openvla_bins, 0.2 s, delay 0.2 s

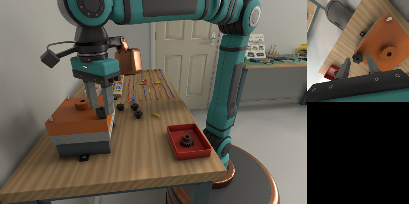R -132 11 419, 1 89 45, -84 -24 49, 46. Camera 349, -1 -89 -45

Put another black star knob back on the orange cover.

127 112 152 128 71 99 107
